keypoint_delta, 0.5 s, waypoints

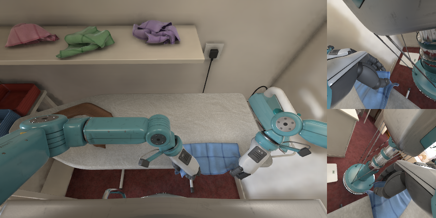R 275 552 128, 0 100 0, -77 0 -63, 21, tips 15 28 124, 21 65 125, 4 65 125. L 71 552 122, 0 100 1, -88 0 48, 22, tips 16 -28 124, 21 -65 126, 4 -65 126. Base. Head 0 54. Camera 1457, 0 81 58, 100 0 0

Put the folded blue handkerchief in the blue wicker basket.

R509431500502500484496500513t501500500i500500500m500500500 L479430503502500489500500509t500501500i500500500m500499500
